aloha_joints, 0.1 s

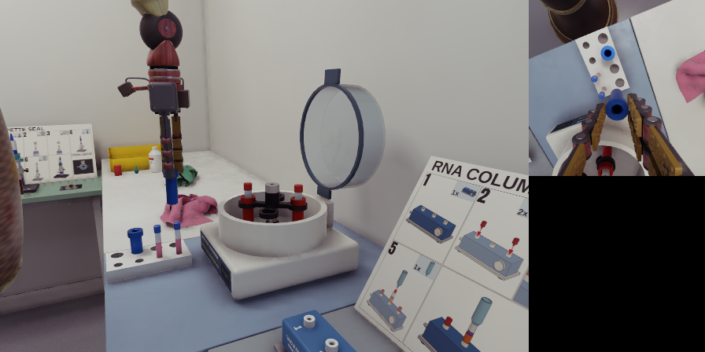R joints 6 14 50 98 3 18 25, 474 -38 1038, 0 2 -100, 55 83 2, 32. Torso joints 485. Base. Camera 150 -755 1204, 61 75 -24, 77 -63 -1
[0.100, 0.240, 0.867, 1.715, 0.058, 0.315, 0.429, 0.24, 0.485, 0.000, 0.000, 0.000]

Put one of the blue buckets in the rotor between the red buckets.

[0.141, 0.296, 0.805, 1.620, 0.019, 0.417, 0.374, 0.22, 0.485, 0.000, 0.000, 0.000]
